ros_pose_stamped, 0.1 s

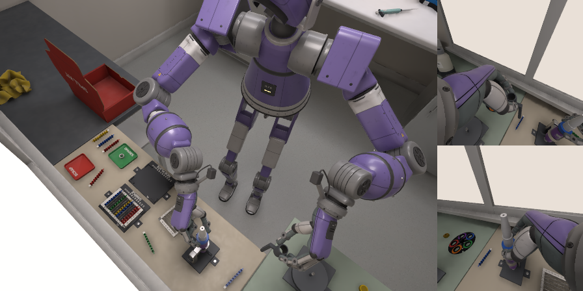R 577 23 970, 10 61 -78, 99 -16 0, 17, tips 16 25 124, 15 70 126, 7 44 65, -10 42 58. L 541 224 1078, 36 -55 -75, -84 -54 0, 21, tips 16 -29 125, 21 -64 125, 4 -64 125, -12 -60 122. Base. Camera 751 128 1737, -51 -22 -83, -45 89 4
right_pose: {position: {x: 0.5767, y: 0.0233, z: 0.9703}, orientation: {x: -0.719, y: -0.613, z: -0.250, w: 0.212}}
right_gripper: {position: 0.0168}
right_thumb: {thumb_x: 0.0161, thumb_y: 0.0254, thumb_z: 0.1239}
right_index: {index_x: 0.0152, index_y: 0.0705, index_z: 0.1255}
right_middle: {middle_x: 0.0068, middle_y: 0.0438, middle_z: 0.0647}
right_ring: {ring_x: -0.0099, ring_y: 0.0416, ring_z: 0.0575}
left_pose: {position: {x: 0.5405, y: 0.2239, z: 1.0777}, orientation: {x: 0.821, y: -0.450, z: 0.309, w: 0.167}}
left_gripper: {position: 0.0206}
left_thumb: {thumb_x: 0.0156, thumb_y: -0.0288, thumb_z: 0.1245}
left_index: {index_x: 0.0210, index_y: -0.0645, index_z: 0.1250}
left_middle: {middle_x: 0.0044, middle_y: -0.0642, middle_z: 0.1250}
left_ring: {ring_x: -0.0123, ring_y: -0.0598, ring_z: 0.1218}
base: {forward: 0.0000, left: 0.0000, turn_left: 0.000}

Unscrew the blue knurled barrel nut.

right_pose: {position: {x: 0.5775, y: 0.0229, z: 0.9694}, orientation: {x: -0.614, y: -0.716, z: -0.216, w: 0.254}}
right_gripper: {position: 0.0022}
right_thumb: {thumb_x: 0.0153, thumb_y: 0.0380, thumb_z: 0.1210}
right_index: {index_x: 0.0167, index_y: 0.0534, index_z: 0.1214}
right_middle: {middle_x: 0.0068, middle_y: 0.0438, middle_z: 0.0631}
right_ring: {ring_x: -0.0099, ring_y: 0.0422, ring_z: 0.0562}
left_pose: {position: {x: 0.5405, y: 0.2244, z: 1.0780}, orientation: {x: 0.821, y: -0.450, z: 0.309, w: 0.167}}
left_gripper: {position: 0.0058}
left_thumb: {thumb_x: 0.0166, thumb_y: -0.0378, thumb_z: 0.1225}
left_index: {index_x: 0.0204, index_y: -0.0586, index_z: 0.1233}
left_middle: {middle_x: 0.0049, middle_y: -0.0619, middle_z: 0.1245}
left_ring: {ring_x: -0.0123, ring_y: -0.0598, ring_z: 0.1217}
